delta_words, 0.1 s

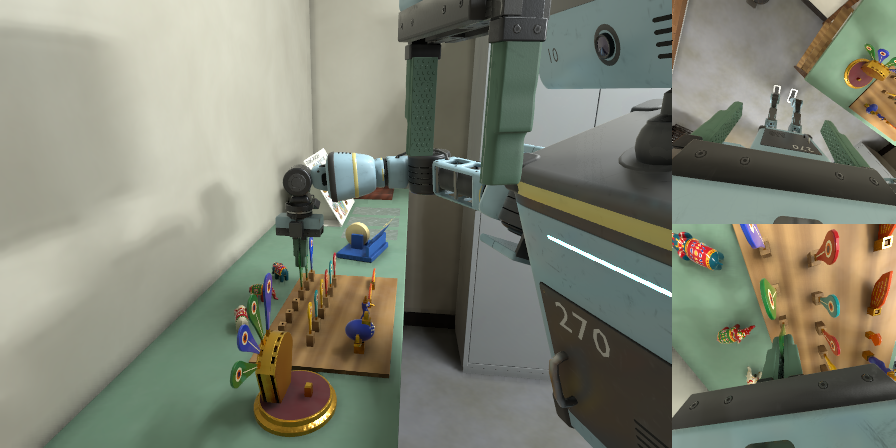R -93 411 1057, 0 100 -2, 99 0 -17, 3. L 79 39 306, 0 100 0, -20 0 98, 110. Base. Camera 525, 0 28 96, 100 1 0

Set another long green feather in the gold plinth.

R up 6 close 3
